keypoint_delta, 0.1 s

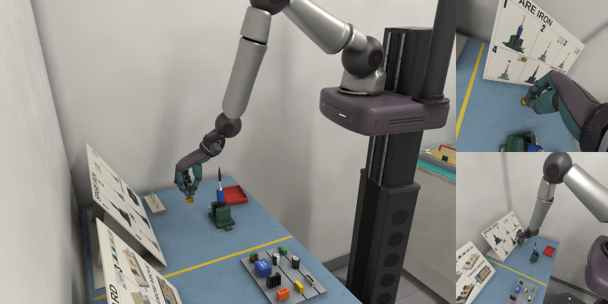R -131 495 897, -4 100 -3, -100 -4 4, 0, tips 16 39 124, 21 53 125, 4 56 125, -12 49 122, -28 52 110. Base. Camera 660, -1 38 92, 100 3 0

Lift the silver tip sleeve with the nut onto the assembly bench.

R501566494490501506499500508t500510496i499497499m501492496l500500500 B500500500
